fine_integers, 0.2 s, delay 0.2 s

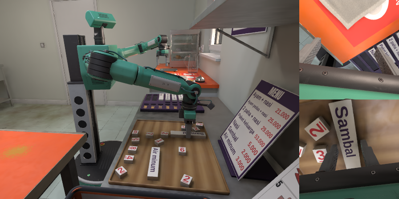R 565 -561 28, 0 1 -100, -15 -99 -1, 46. L 520 240 254, 0 0 -100, 56 -83 0, 110. Base. Camera 376 -1247 424, 2 95 -32, 100 -2 -2
56491,-56122,2798,-31264,2419,22,4603,52025,24041,25433,30010,9190,-91,11000,0,0,0

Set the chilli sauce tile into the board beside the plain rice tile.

56515,-56189,2688,-31261,2420,1,4603,52028,24036,25442,30005,9189,-94,11000,-1,-1,3
